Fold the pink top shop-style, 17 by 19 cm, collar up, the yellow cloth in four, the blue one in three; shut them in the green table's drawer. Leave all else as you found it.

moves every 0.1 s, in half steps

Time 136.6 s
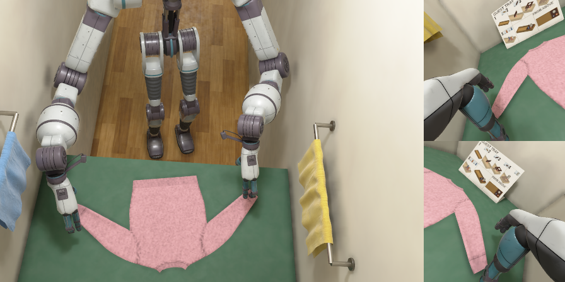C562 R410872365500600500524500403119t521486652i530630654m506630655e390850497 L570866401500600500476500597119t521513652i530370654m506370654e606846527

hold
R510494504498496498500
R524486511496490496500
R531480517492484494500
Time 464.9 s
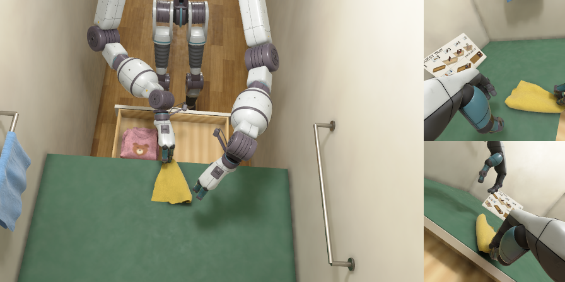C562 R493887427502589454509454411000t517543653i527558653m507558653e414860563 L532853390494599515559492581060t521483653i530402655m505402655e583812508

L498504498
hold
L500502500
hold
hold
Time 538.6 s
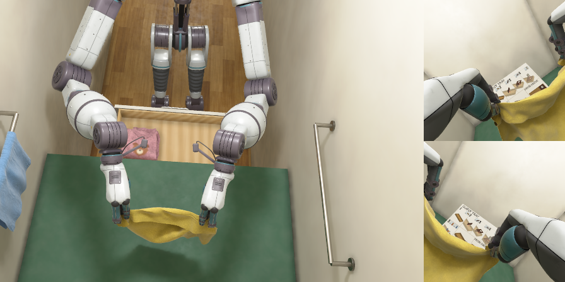C562 R463805342505590457511457410000t516545653i530558653m506566656e401820475 L528805340493590458515543589000t522453653i532436656m505440654e583822475

hold
Re516510501
Re536526501
Re548534502
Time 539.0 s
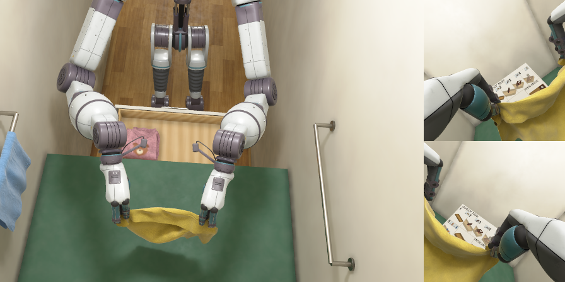C562 R463805342505590457511457410000t516545653i530558653m506566656e405822475 L528805340493590458515543589000t522453653i532436656m505440654e583822475

Re554534502
R500498498e546524502
Re524512501
hold
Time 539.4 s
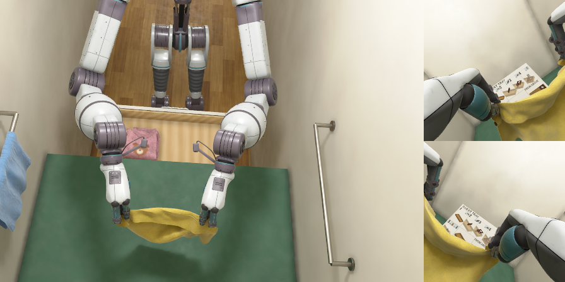C562 R463806342505590457511457410000t516545653i530558653m506566656e413827476 L528805340493590458515543589000t522453653i532436656m505440654e583822475

hold
hold
hold
hold
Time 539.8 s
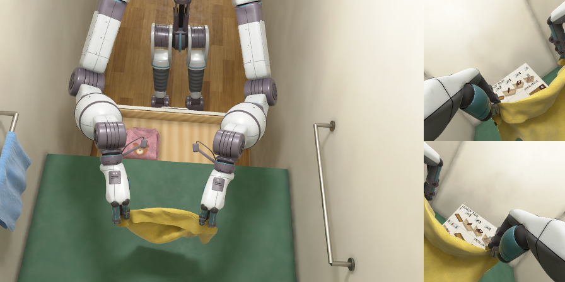C562 R463805342505590457511457410000t516545653i530558653m506566656e413828475 L528805340493590458515543589000t522453653i532436656m505440654e583822475

hold
hold
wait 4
R500508500 L500510502
R500518498502500500500 L500518502
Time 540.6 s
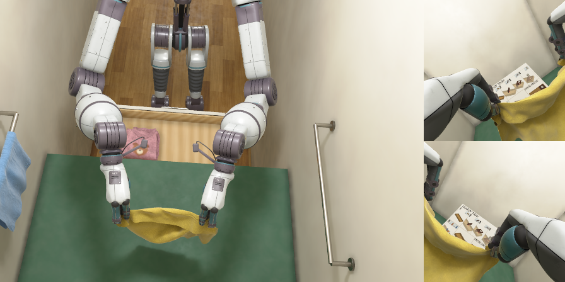C562 R463806342505590457511457410000t516545653i530558653m506566656e413828476 L528806340493590458515543589000t522453653i532436656m505440654e583823475

R500524498 L500524502
R500522498 L500520502
R500524500 L500522504502500500500
R500526502 L500526506
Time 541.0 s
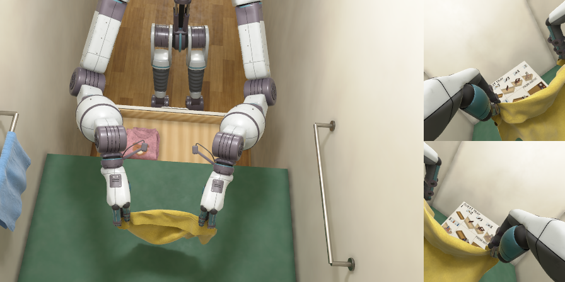C562 R463811341505591458511458410000t516545653i530558653m506566656e413830477 L528811341493591459515542590000t522453653i532436656m505440654e583825477

R500524502 L500526506
R500526500502500500500 L500526506
R500526500 L502526504
R500526502 L502528506502500500500
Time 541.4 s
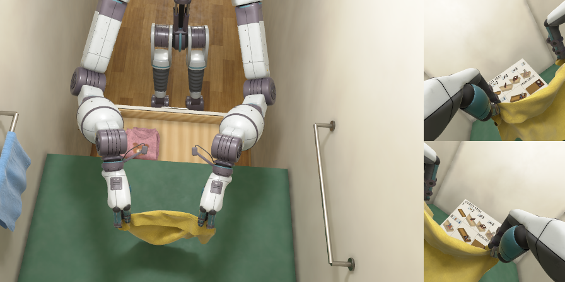C562 R463817342505591459511459410000t516545653i530558653m506566656e413832479 L528817342493591459515542590000t522453653i532436656m505440654e583828480

R500530508 L500530510
R500528512502502500500 L499526516
R499528518 L499526522502500498500
R499526524 L499528530
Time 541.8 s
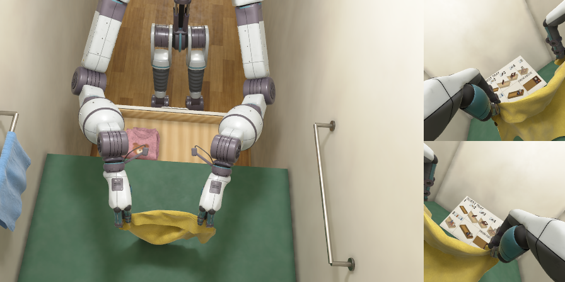C562 R463823344505591460510459409000t516545653i530558653m506566656e413835482 L528823346494591460515540590000t522453653i532436656m505440654e584831483

R499532532502502500500 L499530536
R498530538 L496532542502500500500
R498530544502502502500 L496530548
R496532548502502502500 L498532552502500500500
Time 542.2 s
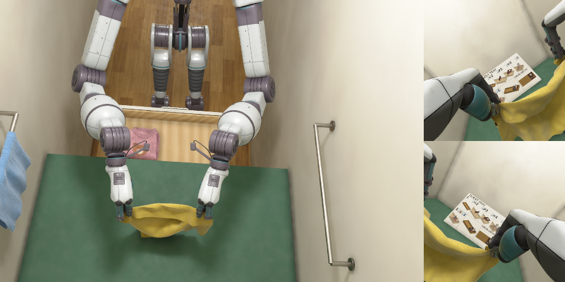C562 R462830352504592460509460409000t516545653i530558653m506566656e411840490 L527830355494592461515540591000t522453653i532436656m505440654e586838490

R498536550504502500500 L498534552504500500500
R498536548 L498536550e516526539
R498538544504502500500 L498538548e516524539
R498542542 L500542546504500500500
